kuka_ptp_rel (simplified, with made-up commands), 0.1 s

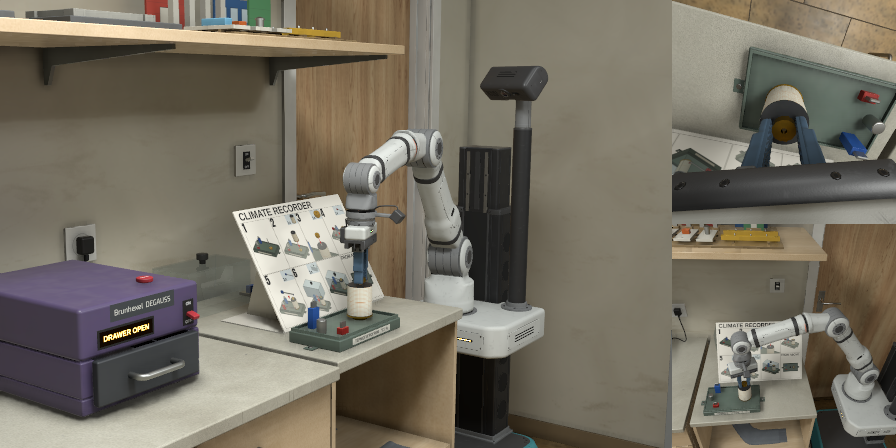R joints -10 31 72 0 77 -100, 660 104 123, 0 0 -100, 94 34 0, 25. Torso joints 299. Camera 2297 1236 555, -80 -58 -15, -59 81 0

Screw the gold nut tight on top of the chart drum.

PTP_REL {A1 0.03, A2 -0.04, A3 0.06, A4 0.03, A5 0.00, A6 11.17}
GRIP(0.2)
